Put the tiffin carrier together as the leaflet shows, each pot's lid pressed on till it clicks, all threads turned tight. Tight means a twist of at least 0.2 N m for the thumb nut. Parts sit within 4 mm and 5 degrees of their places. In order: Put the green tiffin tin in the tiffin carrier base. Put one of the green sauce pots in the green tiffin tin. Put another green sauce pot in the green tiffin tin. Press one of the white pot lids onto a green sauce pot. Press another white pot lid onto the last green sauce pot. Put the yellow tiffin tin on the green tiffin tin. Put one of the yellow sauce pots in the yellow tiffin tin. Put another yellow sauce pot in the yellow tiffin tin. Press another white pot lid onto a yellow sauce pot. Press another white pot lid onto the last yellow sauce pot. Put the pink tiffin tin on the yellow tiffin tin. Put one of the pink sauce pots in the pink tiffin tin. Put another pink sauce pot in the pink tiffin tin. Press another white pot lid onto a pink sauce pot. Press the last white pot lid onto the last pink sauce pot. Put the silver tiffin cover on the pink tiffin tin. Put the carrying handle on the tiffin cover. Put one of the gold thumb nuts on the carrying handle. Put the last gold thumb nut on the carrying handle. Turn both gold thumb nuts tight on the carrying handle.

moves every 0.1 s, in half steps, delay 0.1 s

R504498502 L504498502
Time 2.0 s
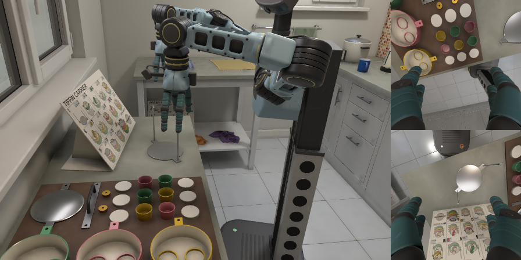C526 R471582539500600500483500401112t519434631i519566631m481566631r481434631e521540596 L489581434500600500517500599112t519566631i519434631m481434631r481566631e562538415

Lt500502499i500498499m500498499r500502499
Lt500510495i500490495m500490495r500510495
R503500503 Lt500520489i500480489m500480489r500520489
Lt500524484i500476484m500476484r500524484
Lt500518487i500481486m500481486r500519486
hold
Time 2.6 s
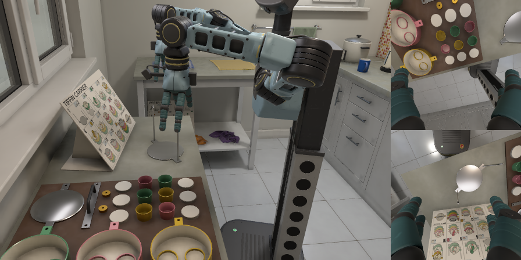C526 R471582539500600500483500401112t519434631i519566631m481566631r481434631e521540596 L489581434500600500517500599112t519591616i519411617m481411617r481589617e562538415

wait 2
Li500498498m500498498
B498501497
B494504489
B488508478
L506498500 B482513466
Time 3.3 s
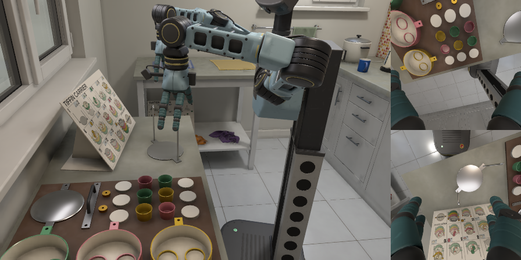C526 R472582540500600500481500402112t519434631i519566631m481566631r481434631e525540596 L488581435500600500519500598112t519594613i519408614m481408614r481593614e561538414

B476517455
B471521445
B467524437
B464527430
B461530424
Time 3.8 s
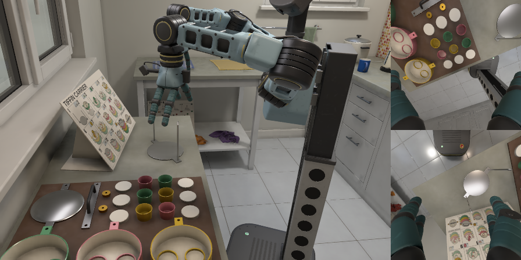C526 R488582548500600500464500407112t519434631i519566631m481566631r481434631e552540593 L484581443500600500536500593112t519594613i519408614m481408614r481593614e551538408

B459532420
B458532417
B458532417
B458532418
B459531421
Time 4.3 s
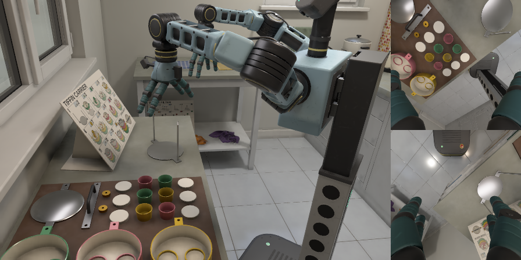C526 R517582556500600500436500423112t519434631i519566631m481566631r481434631e589540580 L480581457500600500564500577112t519594613i519408614m481408614r481593614e533538404

B462529425
B465527431
B468524438
R501500502 B472520447
B478516457
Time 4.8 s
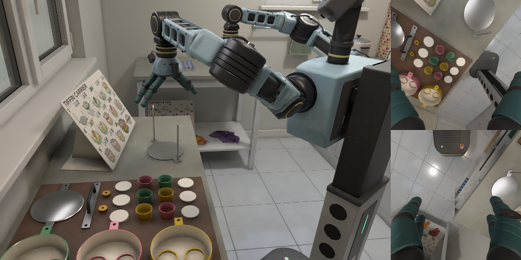C526 R538582556500600500421500439112t519434631i519566631m481566631r481434631e615540562 L480581468500600500579500561112t519594613i519408614m481408614r481593614e519538404

B483512468
B489508479
B495503490
hold
hold
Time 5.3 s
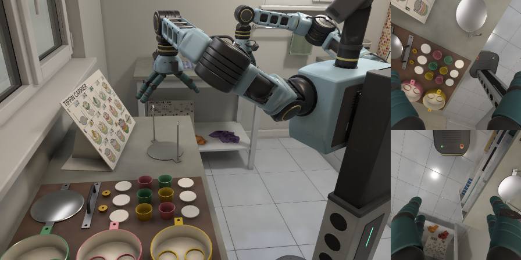C526 R546582555500600500416500446112t519434631i519566631m481566631r481434631e621540556 L480581472500600500584500554112t519594613i519408614m481408614r481593614e515538405

hold
hold
hold
L500524494502496499500t500488508i500512508m500512508r500488508
L499552493503488497500t500487509i500513509m500513509r500487509
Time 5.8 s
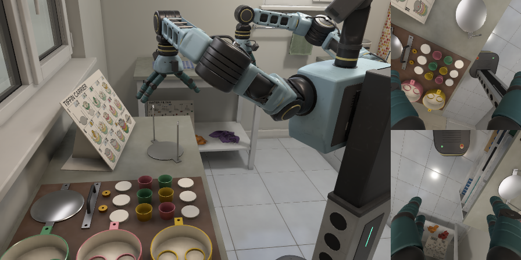C526 R546582555500600500416500446112t519434631i519566631m481566631r481434631e621540556 L480581472500600500584500554112t519594614i519408615m481408615r481592614e515539405

L497586490503466497500t500489506i500513508m500513508r500487508
L493602485503444497500t500490506i500511506m500511506r500489506
L485598473505426496500t500490506i500509505m500509505r500491505
L481582461505418496500t500487508i500512508m500512508r500488508
L471558446506414498500t500488506i500511506m500511506r500489506
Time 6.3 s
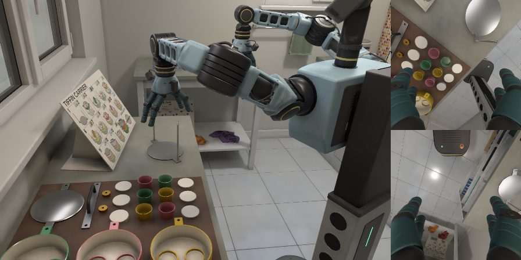C526 R546582555500600500416500446112t519434631i519566631m481566631r481434631e621540556 L478600469503600503561496579112t519574626i519426626m481426626r481575626e517540402

L463542437504414499500t500489504i500512504m500512504r500489504
L456528430506412500500t500490501i500513501m500513501r500487501
L455522425504412502500t500487500i500513500m500513500r500486500
L454516424504412502500t500488500i500512500m500512500r500488500
L454514424504414502500t500488500i500512500m500512500r500488500
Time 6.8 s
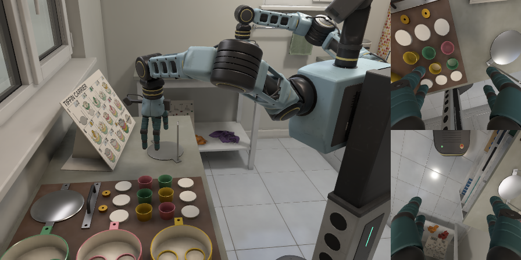C526 R546582555500600500416500446112t519434631i519566631m481566631r481434631e621540556 L469609455500600509500491600094t519555631i519445631m481445631r481555631e524536399

L454514424504414502500t500488500i500512500m500512500r500487500
L454514424504414502500t500488500i500512500m500512500r500487500
L453514425503414503500t500488500i500512500m500512500r500488500
L453514425504414505500t500488500i500512500m500512500r500488500
L454514426502414506500t500488500i500512500m500512500r500488500
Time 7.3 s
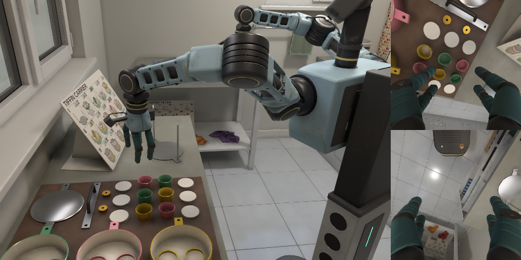C526 R546582555500600500416500446112t519434631i519566631m481566631r481434631e621540556 L458612439494599510440488579058t519536631i519462631m481462631r481538631e526534399

L455514425502414506500t500488500i500512500m500512500r500488500
L455514425500412506500t500493500i500512500m500512500r500488500
L455514425500412506500t500494500i500505500m500505500r500495500
L454516426500412506500i500505500m500506500r500495500
L452516428501414507500t500496499i500505499m500505499r500496499
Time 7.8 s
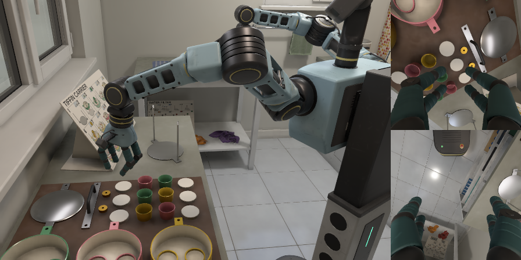C526 R546582555500600500416500446112t519434631i519566631m481566631r481434631e622540556 L447616423485599505405484526029t519522631i519476631m481476631r481523631e524532402

L454516426498414507500t500492497i500513496m500513496r500488496
L455514428498414507500t500498499i500503499m500503499r500497499
L454514426497412505500t500502501i500498501m500498501r500501501
L452516428497412505500r500504502
L447518422497414505500
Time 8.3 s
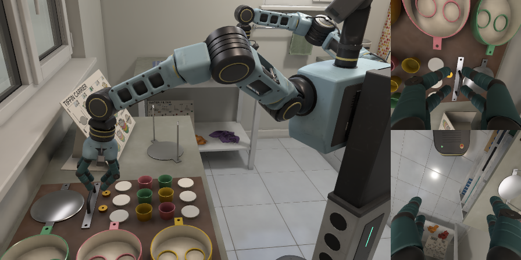C526 R546582555500600500416500446112t519434631i519566631m481566631r481434631e622540556 L436619407482598493409481463021t519519630i519482630m481482630r481518630e515535408

L442524416495418507500
L441540411495436507500
L444556414494456505500
L462566436495478504500
L481564459495490504500
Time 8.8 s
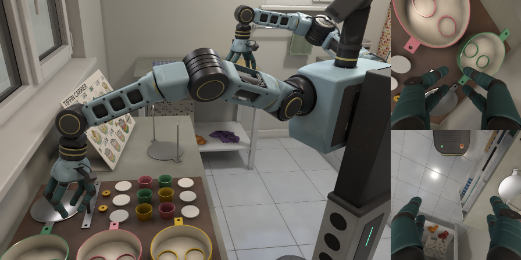C526 R546582555500600500416500446112t519434631i519566631m481566631r481434631e622540556 L423627389485597482438477425024t519520631i519480631m481480631r481520631e503553411

L495544481
L500520494497500503500
hold
hold
hold
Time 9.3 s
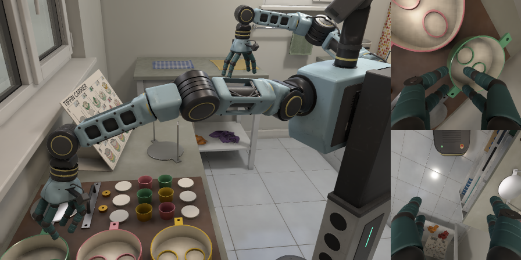C526 R546582555500600500416500446112t519434631i519566631m481566631r481434631e622540556 L421634385484597480441474424024t519520631i519480631m481480631r481520631e502558411

hold
hold
L508496501
hold
L508496501
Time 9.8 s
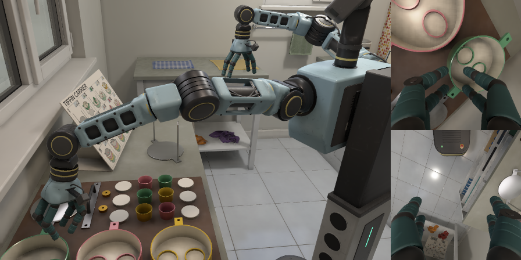C526 R546582555500600500416500446112t519434631i519566631m481566631r481434631e622540556 L421634385484597480441474424024t519520631i519480631m481480631r481520631e502557411

hold
hold
hold
L503516500
L502534499500498500500
L502552499
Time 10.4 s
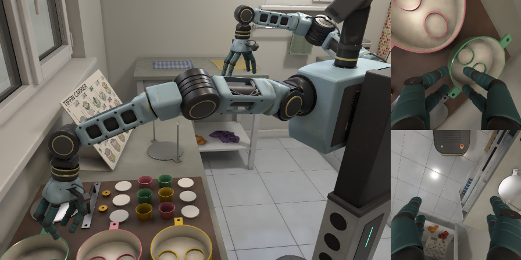C526 R546582555500600500416500446112t519434631i519566631m481566631r481434631e622540556 L421637385484597480441474424024t519520631i519480631m481480631r481520631e502559411

L504558499
L504552499
L506538500
L506520500
hold
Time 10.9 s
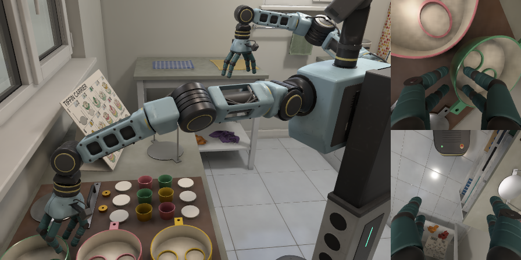C526 R546582555500600500416500446112t519434631i519566631m481566631r481434631e622540556 L421647385485597480441475423024t519520631i519480631m481480631r481520631e500566412

L504500499
Lt500495500i500505500m500505500r500495500
hold
Lt500495500i500505500m500505500
Lt500495500i500505500m500505500r500495500
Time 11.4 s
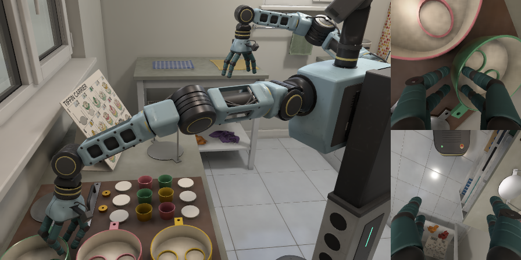C526 R546582555500600500416500446112t519434631i519566631m481566631r481434631e622540556 L421647385484597480441474423015t519515631i519484631m481485631r481515631e500567412

Lt500495500i500505500m500505500r500495500
Lt500495500i500505500m500505500
Lt500495500i500505500m500505500r500495500
Lt500495500i500505500m500505500r500495500
Lt500500499i500505500m500505500r500495500
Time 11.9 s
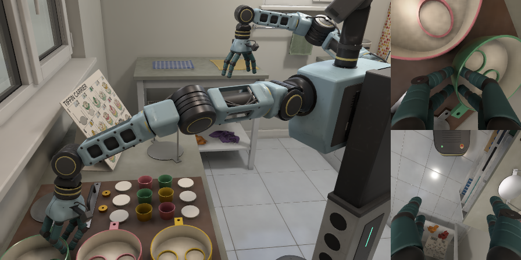C526 R546582555500600500416500446112t519434631i519566631m481566631r481434631e622540556 L421647385484597480441474423002t519509631i519490631m481491631r481510631e500567412

Lt500499500i500501500m500501500r500499500
Lt500489495i500515492m500515492r500486493
Lt500479489i500528482m500528482r500472482
Lt500474483i500536472m500536472r500464472
Li500535474r500465473
Li500534474m500534474
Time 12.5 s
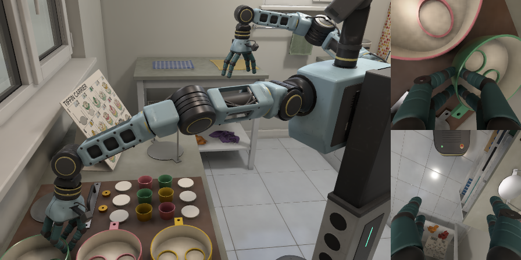C526 R546582555500600500416500446112t519434631i519566631m481566631r481434631e622540556 L421647385485597480441475423000t518506630i519494630m481494630r481507630e500567412

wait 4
L506494500
hold
hold
hold
L504470499
L503442500
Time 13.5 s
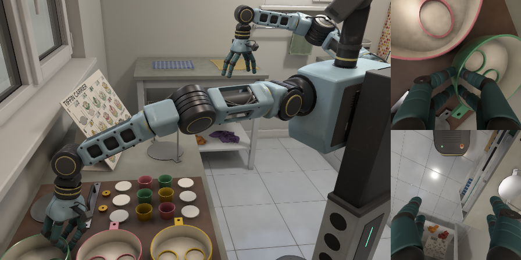C526 R546582555500600500416500446112t519434631i519566631m481566631r481434631e622540556 L421647385485597480441475423000t518506630i519494630m481494630r481507630e500566412

L504406505
L510386515
L519384544498506501500
L526398575498512501500
L534424599500524500500
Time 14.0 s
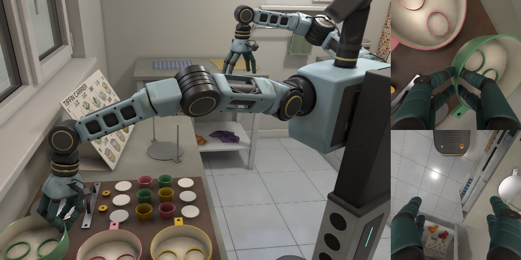C526 R546582555500600500416500446112t519434631i519566631m481566631r481434631e622540556 L422628389484597480440474424000t518506630i519494630m481494630r481507630e505548412

L536442611500534500500
L535458607502542499500
L530466598500546500500
L529470591500548500500
L528472586500550500500
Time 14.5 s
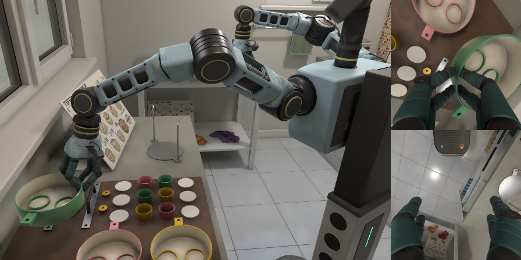C526 R546582555500600500416500446112t519434631i519566631m481566631r481434631e622540556 L428617411479597484422474443000t518506630i519494630m481494630r481507630e512533415

L528470586502550499500
L528472586502548499500
L527470587500548500500m500533475r500465472
L528472586500548500500
L527470585501548502500
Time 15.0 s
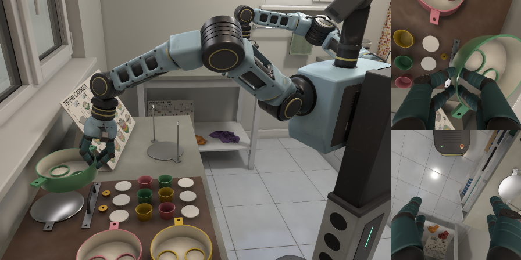C526 R546582555500600500416500446112t519434631i519566631m481566631r481434631e622540556 L434611430476597492407474474000t518506630i519494630m481494630r481507630e516528415

L527472585501548502500
L527472585501548502500
L527472585501548502500
L525470583501546502500
L525472583500546500500
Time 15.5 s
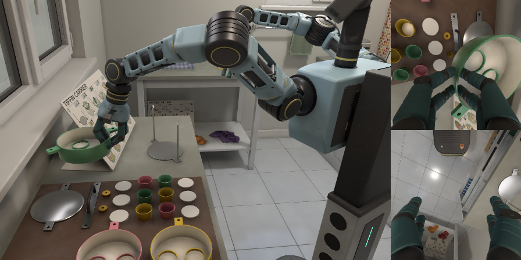C526 R546582555500600500416500446112t519434631i519566631m481566631r481434631e622540556 L439606448474597502404474508000t518506630i519494630m481494630r481507630e518527414

L527474585502546499500
L527478585503548500500
L528482586503548500500
L528486586501548502500
L528490586501546502500
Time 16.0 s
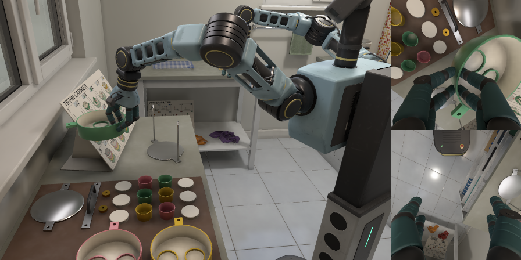C526 R546582555500600500416500446112t519434631i519566631m481566631r481434631e622540556 L444602467477597510412475541000t518506630i519494630m481494630r481507630e515529416

L527494587501546502500
L527496587503546500500
L527498587503548500500
L525498586503548500500
L525498586501548502500
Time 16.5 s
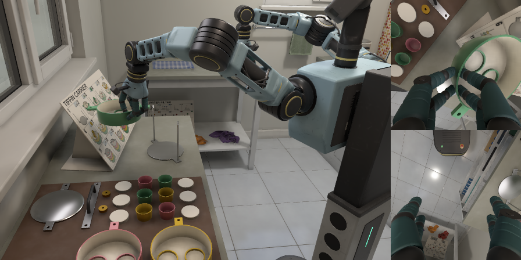C526 R546582555500600500416500446112t519434631i519566631m481566631r481434631e622540556 L449601486482597517432475569000t518506630i519494630m481494630r481507630e509532421

L528498586501546502500
L527496587503546500500
L528496589503546500500
L527496587503548500500
L527498587503548500500
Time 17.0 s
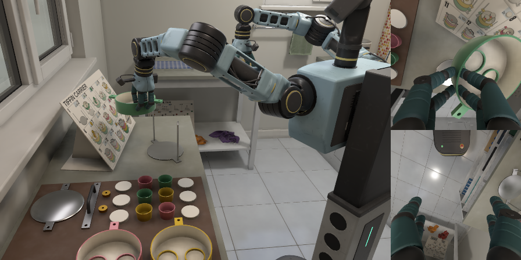C526 R546582555500600500416500446112t519434631i519566631m481566631r481434631e622540556 L455601505489597522459476588000t518506630i519494630m481494630r481507630e504534432

L527498587503548500500
L527496587503546500500t501476485i500533475m500533476r500464471
L525496589503546500500
L529496596503546500500
L529498603503546500500
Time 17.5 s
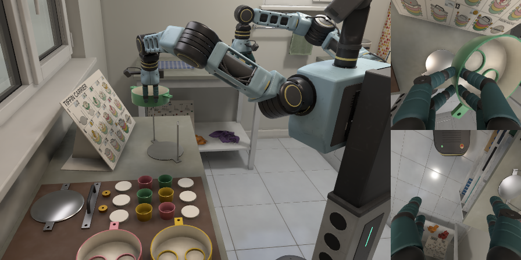C526 R546582555500600500416500446112t519434631i519566631m481566631r481434631e622540556 L460601524498597524492476597000t519506630i519494630m481494630r481507630e501536448

L533498614504540502500
L534498615504532502500
L534498602503522500500
L527498579503512500500e509534576
L519498547
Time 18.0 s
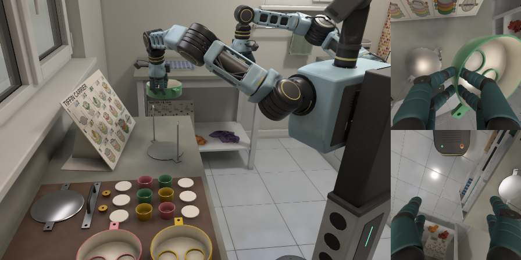C526 R546582555500600500416500446112t519434631i519566631m481566631r481434631e622540556 L466601547505597524517476595000t519506630i519494630m481494630r481507630e503541469

hold
hold
hold
hold
L503496500
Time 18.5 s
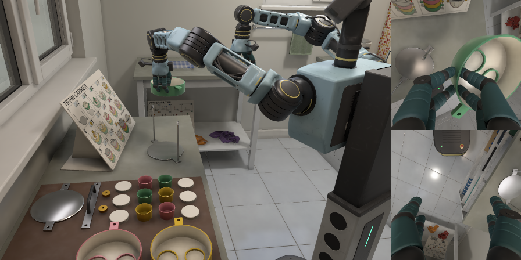C526 R546582555500600500416500446112t519434631i519566631m481566631r481434631e622540556 L468601551505597525518475595000t519506630i519494630m481494630r481507630e503542471

hold
L504496483503500500500
L504496455504500499500
L506496420
L507496390504500499500
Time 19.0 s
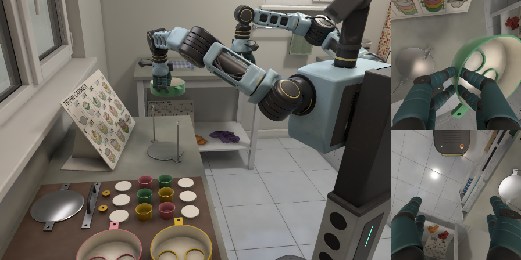C526 R546582556500600500416500446112t519434631i519566631m481566631r481434631e622540556 L468601548505596526518474595000t519506630i519494630m481494630r481507630e502540463

L508496370504500499500
L510498363
L510498363
L510498363e498546364
L510510372
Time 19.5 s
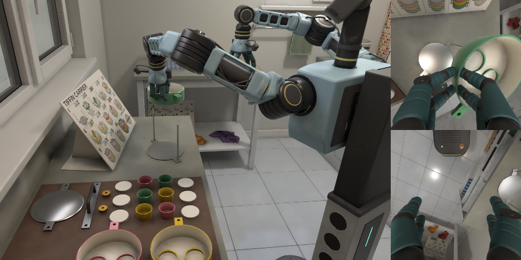C526 R546582555500600500416500446112t519434631i519566631m481566631r481434631e622540556 L468601520505596529517471594000t519506630i519494630m481494630r481507630e499542433

L510534387
L508556420
L508566457
R504500502 L506556482
L505532496
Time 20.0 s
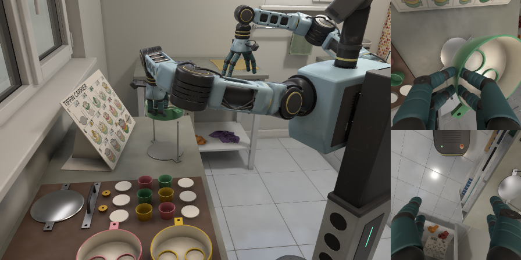C526 R546582555500600500416500446112t519434631i519566631m481566631r481434631e622540556 L469610502505596529517471594000t519506630i519494630m481494630r481507630e499558417

L503510497500500500500
hold
hold
Lr500464470
L504498499
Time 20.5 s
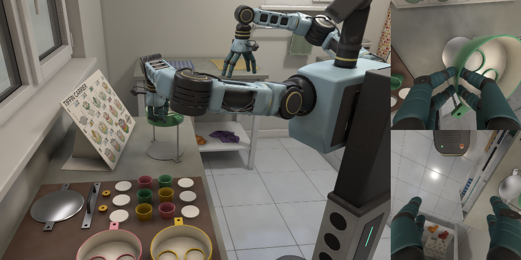C526 R546582555500600500416500446112t519434631i519566631m481566631r481434631e622540556 L469613502505596528517472594000t519506630i519494630m481494630r481507630e499558417

L504498499
L504500499
L503504497
L503508497
L503510497
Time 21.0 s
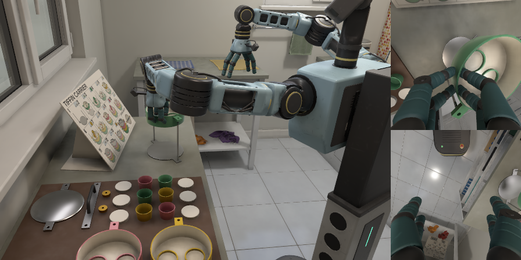C526 R546582555500600500416500446112t519434631i519566631m481566631r481434631e622540556 L469614502505596528517472594000t519506630i519494630m481494630r481507630e499559417

L504510499
L504510499
L504512499
L504512499
L504512499
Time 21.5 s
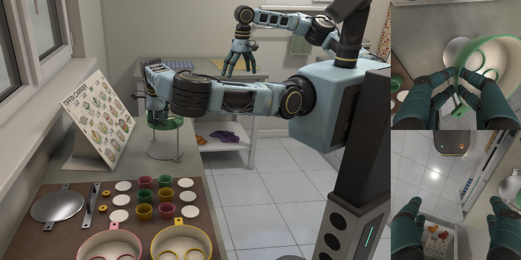C526 R546582555500600500416500446112t519434631i519566631m481566631r481434631e622540556 L469618502505596528517472594000t519506630i519494630m481494630r481507630e499560417

L504510499
L504508499
hold
L503496497t500476485m500532477
hold
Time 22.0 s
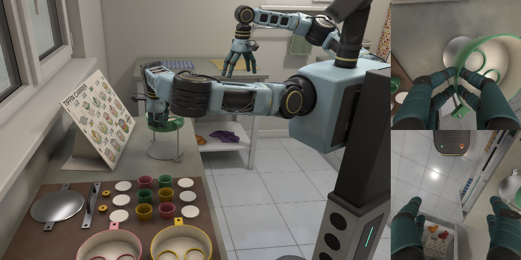C526 R546582555500600500416500446112t519434631i519566631m481566631r481434631e622540556 L469619502506596528517471594000t519506630i519494630m481494630r481507630e498560417

hold
hold
hold
hold
L503494500498500501500
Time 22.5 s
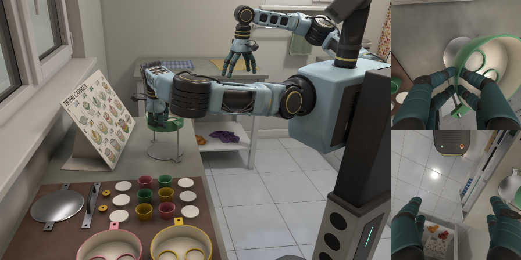C526 R546582555500600500416500446112t519434631i519566631m481566631r481434631e622540556 L469619502505596528517472594000t518506630i519494630m481494630r481507630e499560417

L503494500497500503500
L503494500497500503500
hold
L505498496
L507498496r500463469
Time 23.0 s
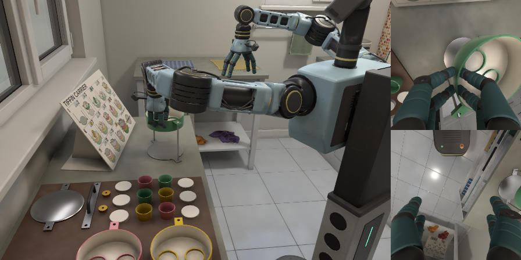C526 R546582555500600500416500446112t519434631i519566631m481566631r481434631e622540556 L469619502504596526518474595000t518506630i519494630m481494630r481507630e499558418

hold
L507498499
L506498500
L505498503
L504496502
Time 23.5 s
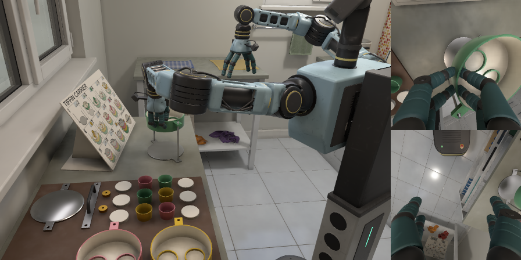C526 R546582555500600500416500446112t519434631i519566631m481566631r481434631e622540556 L469619502504596526517474595000t518506630i519494630m481494630r481507630e499558418

L503496500
hold
L502498499
L503498497
hold
hold
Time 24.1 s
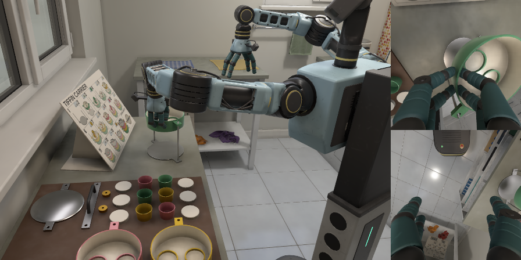C526 R546582555500600500416500446112t519434631i519566631m481566631r481434631e622540556 L469619502504596526518474595000t518506630i519494630m481494630r481507630e498558418

hold
hold
hold
L505498496
hold
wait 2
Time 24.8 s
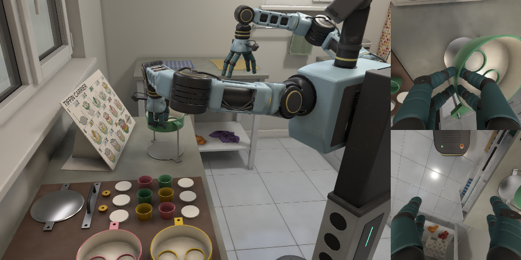C526 R546582555500600500416500446112t519434631i519566631m481566631r481434631e622540556 L469619502504596526518474595000t518506630i519494630m481494630r481507630e499558418

hold
L503500497
hold
hold
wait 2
L504518499
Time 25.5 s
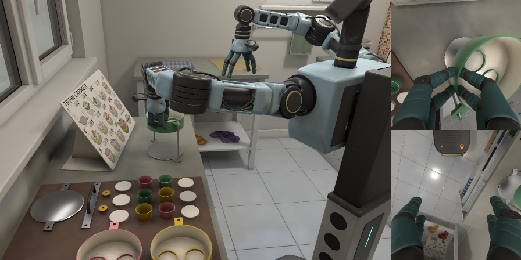C526 R546582555500600500416500446112t519434631i519566631m481566631r481434631e622540556 L469620502504596526518474595000t518506630i519494630m481494630r481507630e498558418

L504542499
L504566499
L503576497
L503582497
L503582497
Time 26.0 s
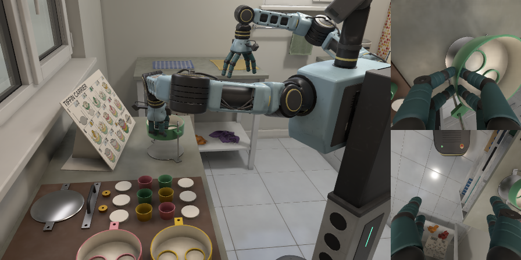C526 R546582555500600500416500446112t519434631i519566631m481566631r481434631e622540556 L469631502504597526517474595000t518506630i519494630m481494630r481507630e497559420

L503576497
L503566497
L504550499
L504534499
hold
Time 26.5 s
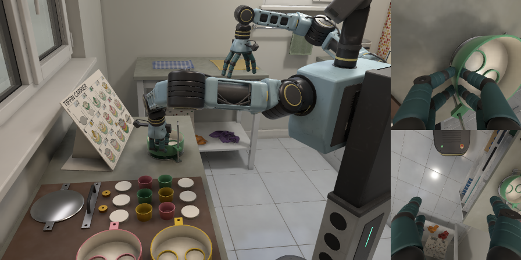C526 R546582555500600500416500446112t519434631i519566631m481566631r481434631e622540556 L469646502504597526517474595000t518506630i519494630m481494630r481507630e496559425

hold
hold
L502498499500500500500t501481490i500526484m499525485r500470478
Lt500493497i500510496m500509496r500489494
Lt500501500i500499500m500499500r500501500
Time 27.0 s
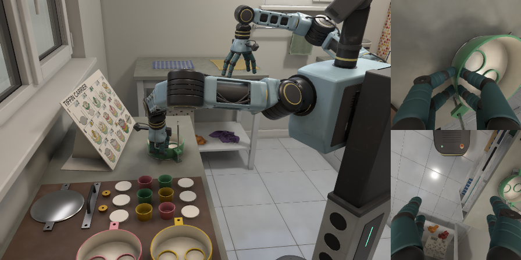C526 R546582555500600500416500446112t519434631i519566631m481566631r481434631e622540556 L469648502504597526517474595000t518507631i519493631m481493630r481508630e495559426

Lt500503500i500497500m500497500r500503500
Lt500504500i500495500m500495500r500504500
Lt500508500i500491500m500491500r500508500
L504498499t500508500
Lt500505500
